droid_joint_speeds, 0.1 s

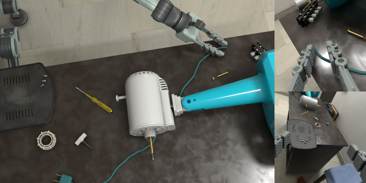R joints 52 41 2 132 -81 84 -5, 429 -99 963, 40 86 -31, 92 -35 21, 116. L joints 21 74 0 43 -139 39 28, 458 985 672, 40 74 -54, 88 -47 1, 28. Torso joints 119. Camera 1013 669 1976, -32 1 -95, 15 99 -4

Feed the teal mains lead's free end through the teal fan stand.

[0.00, 0.00, 0.00, 0.00, 0.00, 0.00, 0.00, 0.00, 0.11, -0.03, -0.05, -0.04, -0.05, 0.01, 0.00, 0.47, 0.000]
